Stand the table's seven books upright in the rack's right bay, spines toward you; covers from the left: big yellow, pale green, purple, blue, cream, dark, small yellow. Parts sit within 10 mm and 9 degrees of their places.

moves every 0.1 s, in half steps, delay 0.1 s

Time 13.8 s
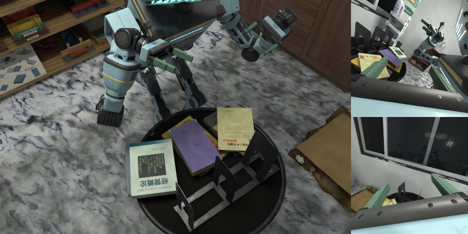C554 R503660421585509447454462420110e430722421 L577698490426508433436461566110e596762556

hold
R500494500e489490500 L500494500e508490514
R499480503e475472502 L498482501e522470538
R497464503e467454505 L499466503e528450551
R499452503e470442506 L501454502e529436551
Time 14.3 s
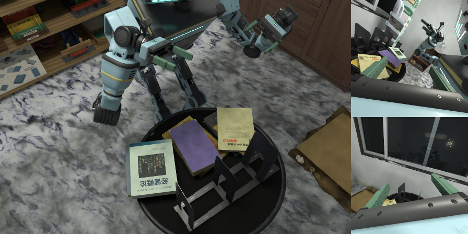C554 R503654421585508447454462420110e426716421 L577692490426508433436462566110e600756562

R500446500500500500500e476438504 L500446500e531428544
R500448500e480442504 L500450500500500500500e525434535
R500456500e483450505 L500456500e518440527
R500458500e485456506 L500458500e513444527
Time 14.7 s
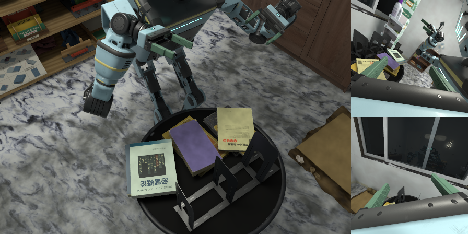C554 R503644421585508447454462420110e422703422 L577683490426508433436462567110e606741570

R499460498e486458508 L500460500e511442528
R501466497e482462509 L502466499e508444531
R501480497e479474511 L502480499e506452534
R501496497e486488508 L501494497e507470527
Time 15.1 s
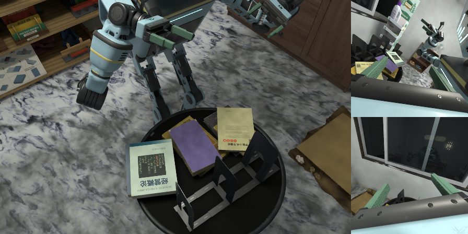C554 R503637421585508447454462420110e418694424 L577675490426508433436462566110e608729577

L499502498
hold
hold
hold
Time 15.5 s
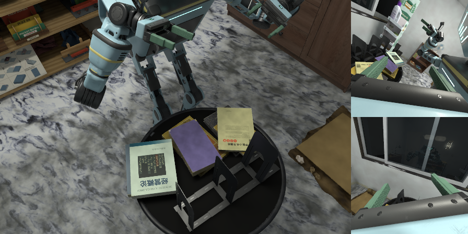C554 R503637420585509447454462420110e417694424 L577676490426507433436462566110e608728578

hold
B499497499
B498493497
B498488495
B497483493
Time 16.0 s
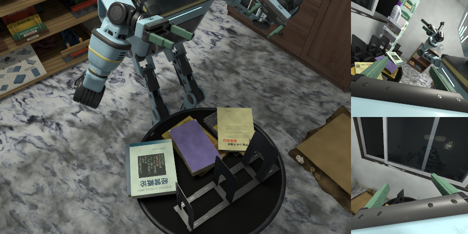C554 R499637420584508447453462420110e414694424 L574676488426507434436462567110e606728576

B496480491
B495476489
B494473488
B493470487
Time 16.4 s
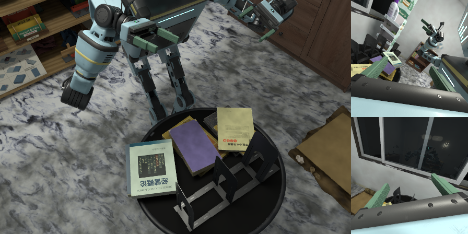C554 R488637416583509444451462421110e400694423 L564676483424507436438462569110e597728569

B492468486
B492466485
B492464484
B492463484
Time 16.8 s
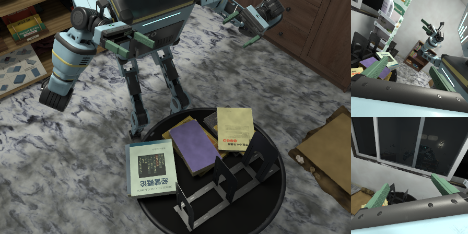C554 R467637411580508441448462424110e379694422 L546676474421507439441462571110e583728559

B492463484
B492464484
B492465484
B492466484
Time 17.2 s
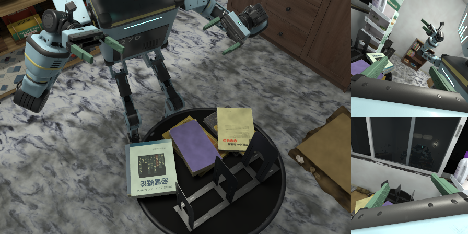C554 R444637407577508437444462426110e357694422 L526676466418508443445462574110e567728548

B493467485
B494470487
B494473488
B495476489
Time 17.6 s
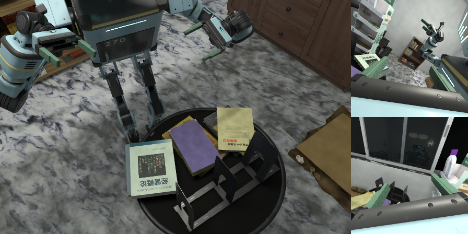C554 R424637404574508434441462429110e339694422 L509675459416508447448462577110e554728540

B495479491
B496483493
L503500501 B497488495
B499492496
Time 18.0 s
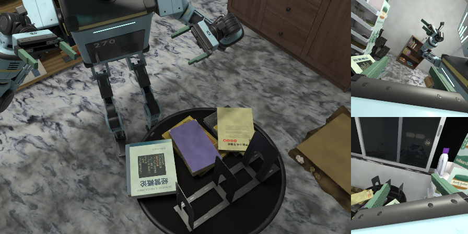C554 R412637403572508432439462431110e329694423 L498675456414508449450462578110e546728536

hold
hold
hold
hold
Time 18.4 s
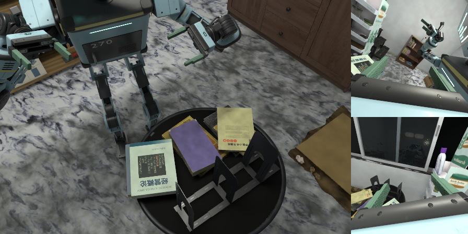C554 R410637402572508431439462431110e327694423 L497676455414508449451462578110e546727535

hold
hold
hold
hold
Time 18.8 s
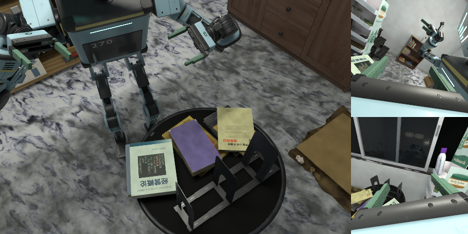C554 R410637402572508431438462431110e327694423 L497676455414507449451462578110e546727535

hold
L499498498498500501500
L497492497497500503500
L494486496493502505500e501498497
L491480495490502508500e504496498
L489474494487502512500e500498496
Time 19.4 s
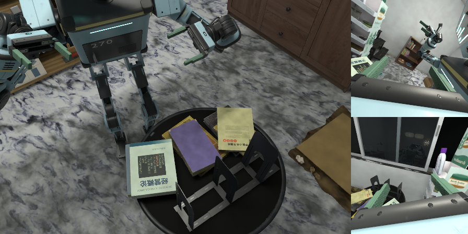C554 R410637402572508431438462431110e327694423 L496673454414503450452464580110e546727535

L489466494484502513500e500500494
L490462491483500516500e499500492
L488458487482500518500e500500489
L490454487481498521500e500498489
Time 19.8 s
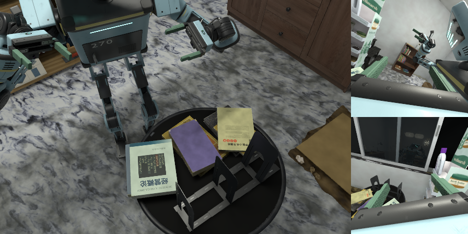C554 R410637402572508431438462431110e327694423 L493666452414488451456468584110e546727533

L496450484479496524500e500498489
L497448482480494525500e499498487
L502450478484492528500e500498485
L506452474484488530500e500500485
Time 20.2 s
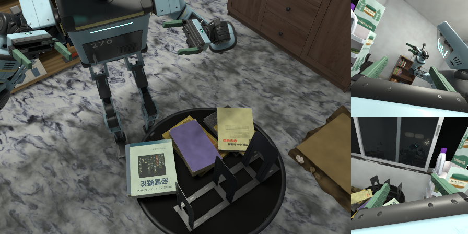C554 R410637402572508431438462431110e327694423 L492655448420465452459474587110e546726530

L513456469486484529500e500498485
L518460465489482531500e498496484
L522468459495478530500e498496484
L527478450499474529500e499496483
